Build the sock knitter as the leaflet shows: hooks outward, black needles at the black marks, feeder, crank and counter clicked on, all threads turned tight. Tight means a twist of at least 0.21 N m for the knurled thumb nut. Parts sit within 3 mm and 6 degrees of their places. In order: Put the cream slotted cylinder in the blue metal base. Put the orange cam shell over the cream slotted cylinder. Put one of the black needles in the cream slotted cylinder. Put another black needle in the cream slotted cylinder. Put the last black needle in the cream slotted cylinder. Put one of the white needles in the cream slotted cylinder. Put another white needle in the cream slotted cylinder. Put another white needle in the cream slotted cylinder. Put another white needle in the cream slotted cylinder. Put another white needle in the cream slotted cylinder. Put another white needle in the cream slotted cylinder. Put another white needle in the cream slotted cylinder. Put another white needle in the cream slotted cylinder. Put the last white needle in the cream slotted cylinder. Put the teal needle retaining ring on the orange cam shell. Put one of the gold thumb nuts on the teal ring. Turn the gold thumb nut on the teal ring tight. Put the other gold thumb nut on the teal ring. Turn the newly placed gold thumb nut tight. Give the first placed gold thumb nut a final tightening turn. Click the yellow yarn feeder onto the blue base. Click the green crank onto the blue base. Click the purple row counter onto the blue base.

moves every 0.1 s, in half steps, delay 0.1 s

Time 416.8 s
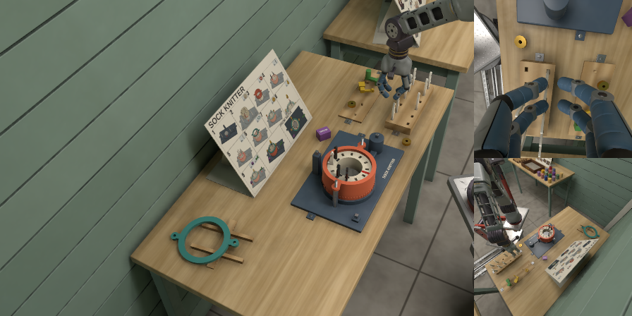C546 R605797599499600499410499544013t519486647i518514646m482514647r482485646e645681533

R530538533502508499500
R513540513
R502534503
R500520500
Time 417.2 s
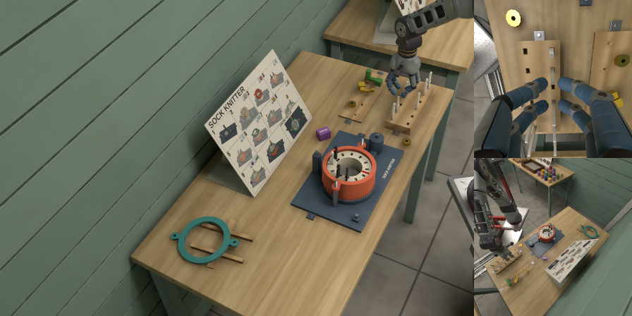C546 R613804607499600500415499553013t519486647i518514646m482514647r482485646e645683540

hold
hold
Rt500501500m500499500
Rt500505500i500496500m500495500r500504500
hold
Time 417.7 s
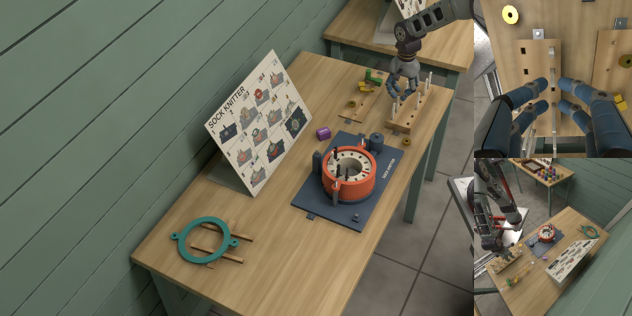C546 R613806607499600500415499553012t519486647i518514646m482514647r482485646e644684541

Rt500505500i500496500m500495500r500504500
Rt500505500i500495500m500495500r500505500
Rt500503500i500498500m500495500
Rt500500499i500500499m500495500r500505500
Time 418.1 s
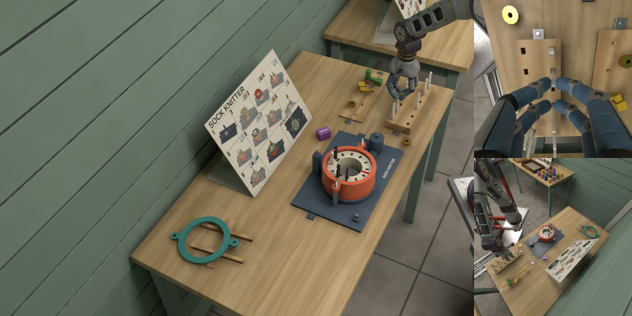C546 R613806607499600500415499553003t519492647i518511647m482507647r482491647e644684541

Rt500499499i500500499r500505500
Rt500510496i500487495m500489495r500510495
Rt500519491i500474488m500477486r500522487
R500498500t500526485i500465478m500467476r500532477
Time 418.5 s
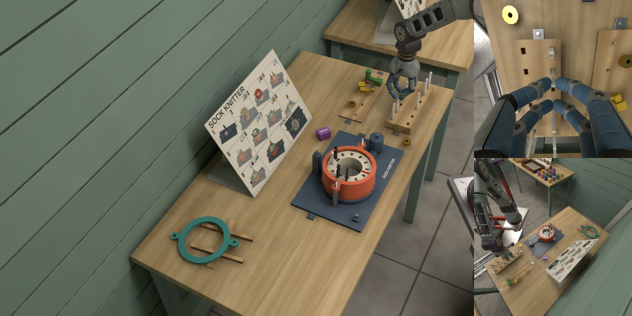C546 R613806607499600500415499553002t519493646i518510646m482505647r482494646e644684541

R500480500
R500454500t500524486m500469478r500530480
R498424497500504500500
R493404490500508500500i500466479
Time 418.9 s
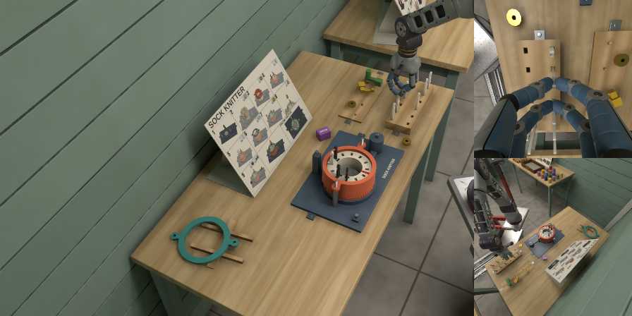C546 R613800607499600500415499553000t519494646i518509646m482504646r482495645e645683539

R483392471500526500500
R473388448500546500500
R462400424499566498500
R451416406499582498500
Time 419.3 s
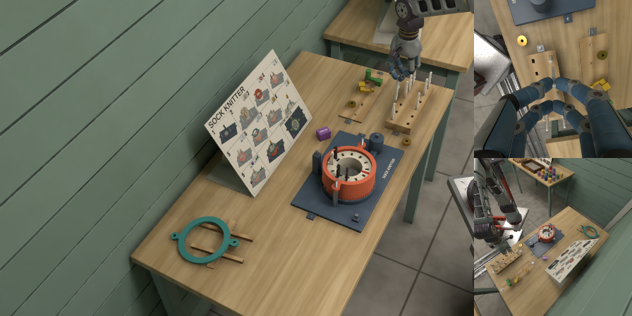C546 R609779600499600501429499571000t519494646i518509646m482504646r482494645e650678526

R443438392498590501500
R441452384498592501500
R439468381498592501500
R437476377498592501500
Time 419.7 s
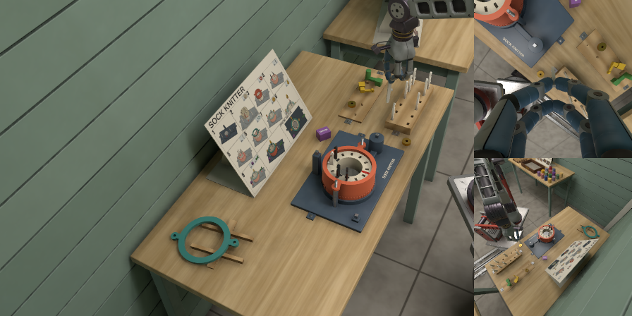C546 R598766578500600501484499599000t519494646i518509646m482504646r482494645e655674510

R437486377498592501500
R438492379498590501500
R437500382498588501500
R439504381498588501500
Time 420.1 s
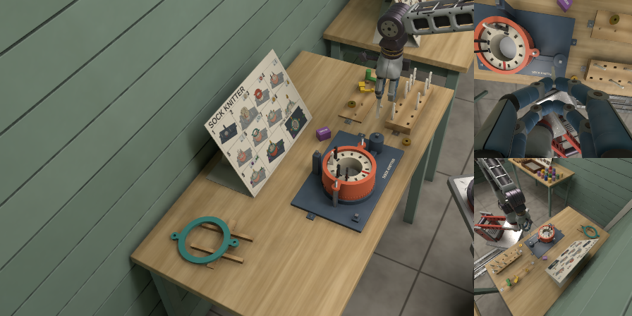C546 R585763553500600501546499589000t519494646i518509646m482504646r482494645e660674502

R437508382498588501500
R437512377498588501500
R435516379498578501500
R438518379498562501500
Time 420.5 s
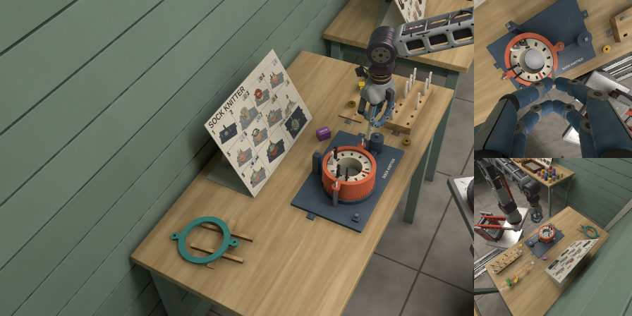C546 R573765529500600501588499547000t519494646i518509646m482504646r482494645e660674501

R447518397498540501500
R459518420498520501500
R474512452
R487506480497502500500
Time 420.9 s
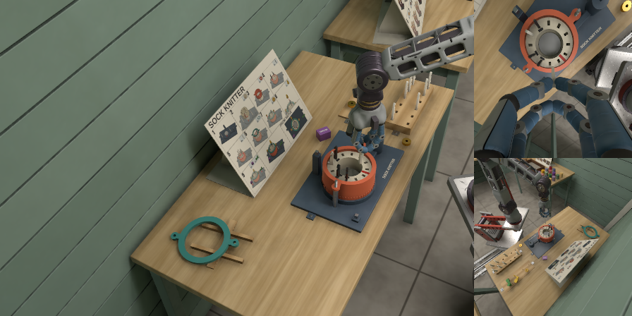C546 R563768509500600501597500524000t519494646i518509646m482504646r482494645e653674501

hold
R500502500498500501500
hold
hold
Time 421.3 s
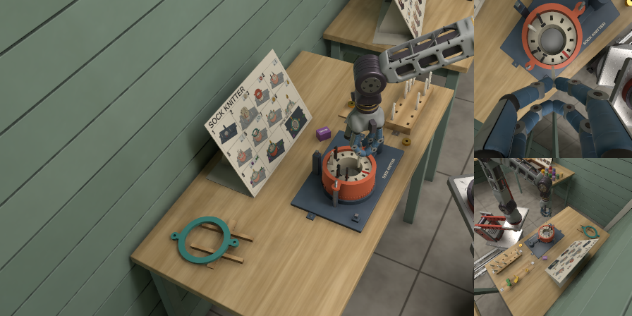C546 R562768508500600500597500523000t519494646i518509646m482504646r482494645e651674501

R496524508499500498500
R493550513499500496500
R493568513499500496500
R498566507
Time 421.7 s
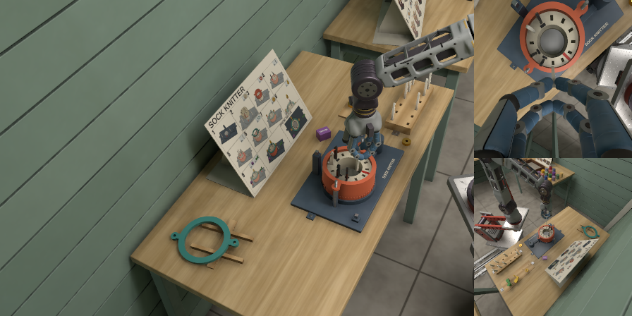C546 R562775510502600500597499523000t519494646i518509646m482504646r482494645e648675501

R500552503
R501536502
R500526500
R500528500
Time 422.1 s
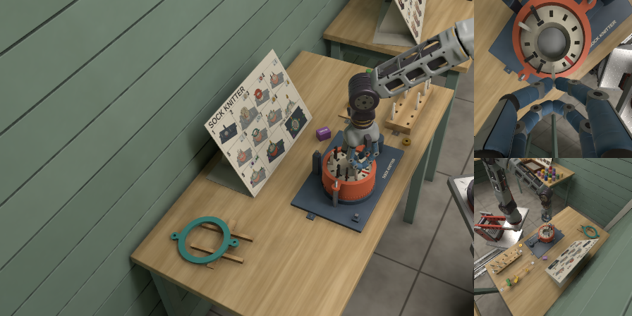C546 R561784511502600500597498523000t519494646i518509646m482504646r482494645e643676502

R502540499
R500548500
R500544500
R500530500
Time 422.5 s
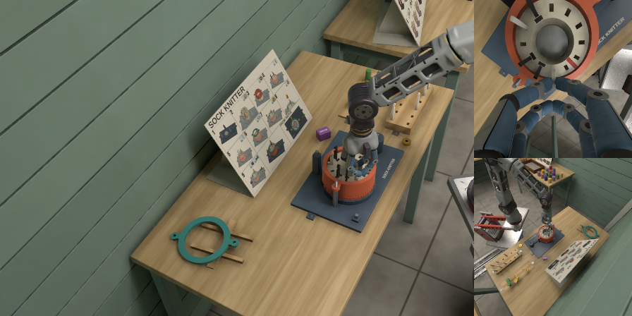C546 R561793510502600500597498523000t519494646i518509646m482504646r482494645e639677503

R500516500
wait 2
Rt500518491i500473485m500476485r500524486
Rt500506497i500490496m500491496r500509496
Rt500499500i500500501m500500501r500500501
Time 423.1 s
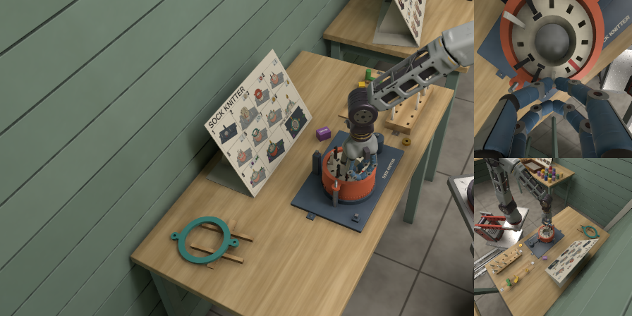C546 R561796510502600500597498523004t519492647i518511647m482506647r482492646e636677503

Ri500501500m500501500r500499500
hold
Rt500500499i500501499m500500499r500500499
Rt500497499i500502499m500502499r500498499
R500500500t500494500i500505500m500507500r500495500
Rt500493500i500505500r500495500
Rt500496501i500503501m500506501r500495501
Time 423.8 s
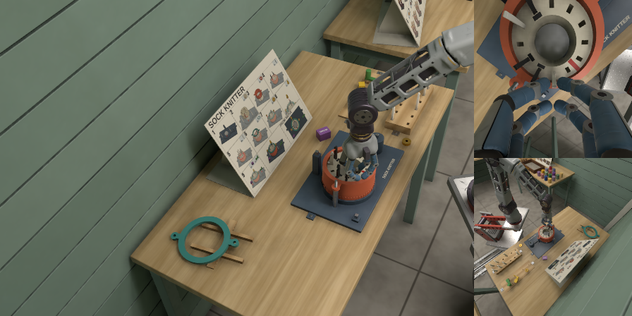C546 R561796510502600500597498523011t519488646i518515646m482510646r482490646e636677503

R500496500i500499500
R500480500
R501462504m500501500
R513462527500502500500
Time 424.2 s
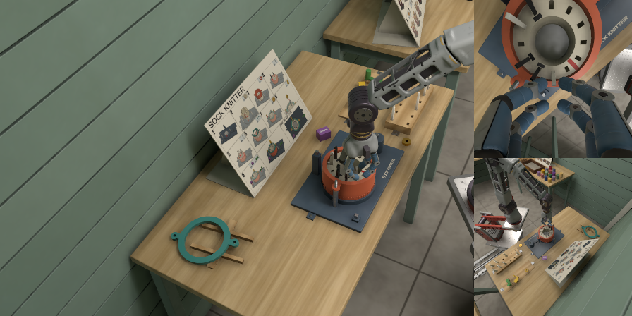C546 R561793510502600500597498523014t519485647i518515647m482514647r482486646e637677503

R528476554500506500500
R544492584500516500500
R554500604500526500500
R560508615502534499500
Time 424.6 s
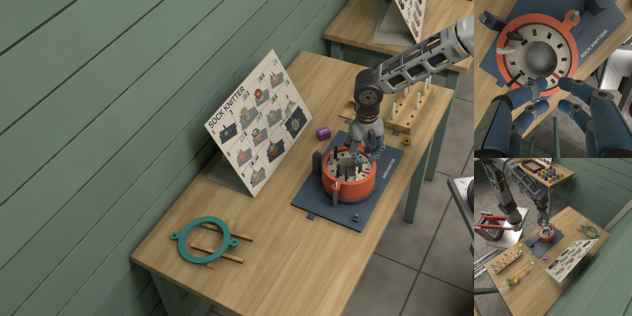C546 R568789523501600499599499516014t519485647i518515647m482514647r482486646e644676504

R561510617503538500500
R561512617503540500500
R560512618503542500500
R559514616502542499500
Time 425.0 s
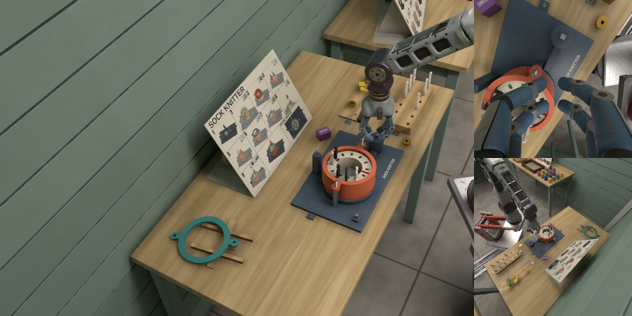C546 R580791547500600499599500490014t519485647i518515647m482514647r482486646e648675508

R559516616502540499500
R560518615503540500500
R560522615503540500500
R559524614503534500500
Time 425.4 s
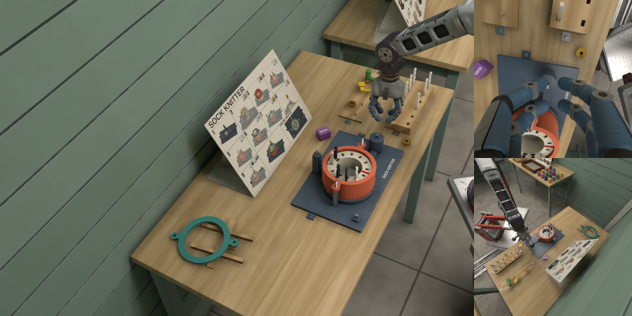C546 R592794570500600499592500462014t519485647i518515647m482514647r482486646e647676516

R553526606502524499500
R539532578502514499500
R523542550
R510544523
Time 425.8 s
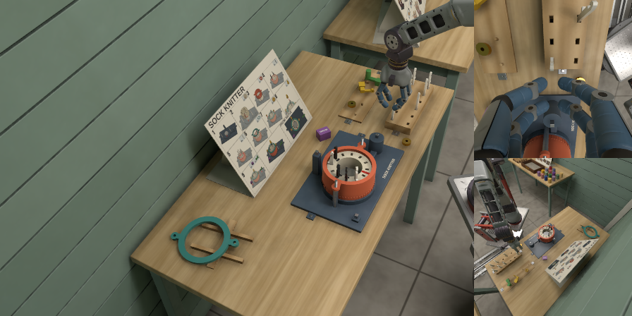C546 R602800589500600499585500448014t519485647i518515647m482514647r482486646e645679527

R503538508
R500522500
R500510500
hold
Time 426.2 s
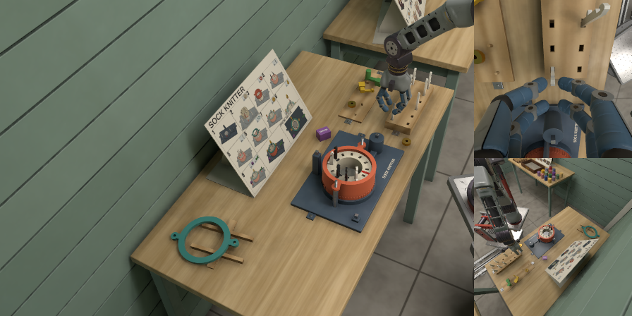C546 R602806591500600500586500448014t519485647i518515647m482514647r482486646e642681532

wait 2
Rt500504500i500497500m500496500r500503500
Rt500505500i500495500m500495500r500504500
Rt500505500i500495500m500495500r500504500
Rt500505500i500495500m500495500r500505500
